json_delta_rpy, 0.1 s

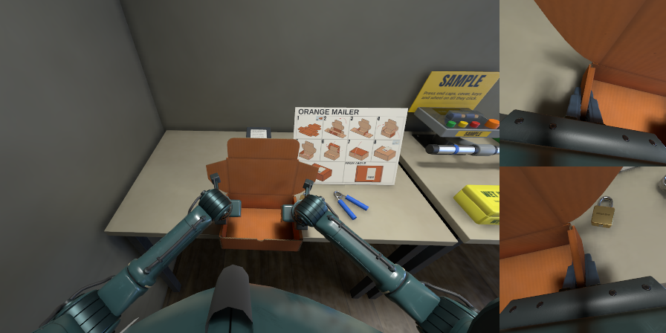R 480 -182 25, 49 -5 -87, -10 -99 0, 10. L 505 47 43, 51 -5 -86, -9 -100 0, 9. Base. Head -4 43. Camera 110 -5 610, 73 -5 -68, -7 -100 0

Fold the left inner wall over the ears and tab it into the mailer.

{"right": {"grip": 0.08}, "left": {"position": {"x": 0.1, "y": 2.1, "z": 1.5}, "grip": 0.04}}
